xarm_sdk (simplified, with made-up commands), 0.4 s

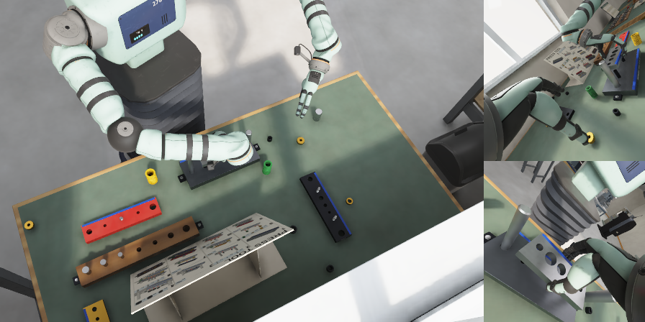R 441 -43 92, 0 1 -100, -93 36 0, 49, tips 13 7 105, 20 69 105, 5 69 105. L 515 233 162, 9 -36 -93, -55 76 -35, 81, tips 13 10 103, 18 -89 104, 3 -90 105. Base. Camera 896 -439 1229, -30 33 -89, 68 73 4
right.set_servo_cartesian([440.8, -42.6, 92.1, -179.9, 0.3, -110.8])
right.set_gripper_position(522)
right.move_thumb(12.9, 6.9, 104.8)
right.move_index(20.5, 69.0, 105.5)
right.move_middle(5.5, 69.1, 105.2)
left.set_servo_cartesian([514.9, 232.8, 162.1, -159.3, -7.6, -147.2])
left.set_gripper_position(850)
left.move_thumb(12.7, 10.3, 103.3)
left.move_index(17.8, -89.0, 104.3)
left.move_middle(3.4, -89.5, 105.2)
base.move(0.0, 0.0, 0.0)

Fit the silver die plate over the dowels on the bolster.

right.set_servo_cartesian([439.9, -42.7, 81.2, -179.9, 0.0, -106.8])
right.set_gripper_position(367)
right.move_thumb(15.6, 47.8, 92.8)
right.move_index(18.6, 47.6, 101.5)
right.move_middle(4.6, 47.6, 98.8)
left.set_servo_cartesian([514.5, 232.6, 162.5, -159.3, -7.6, -147.2])
